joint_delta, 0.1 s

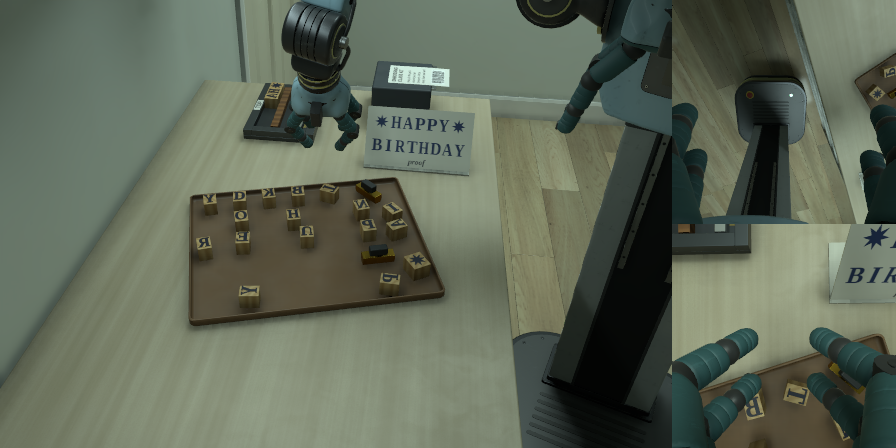R joints 4 133 -42 120 -69 68 74, 211 -519 102, -41 -16 -90, -34 94 -1, 34, tips 19 -25 131, 19 25 131, -19 25 131, -19 -25 131. L joints 125 -1 -93 71 -56 98 -17, 404 -80 326, 0 0 -100, 0 -100 0, 112, tips 19 66 131, 19 -66 131, -19 -66 131, -19 66 131. Torso joints 647. Base. Camera 1010 -82 629, -70 -37 -61, -47 88 1

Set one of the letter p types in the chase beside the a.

R371442730492523568638499i500500500m500500500r500500500 B500500500
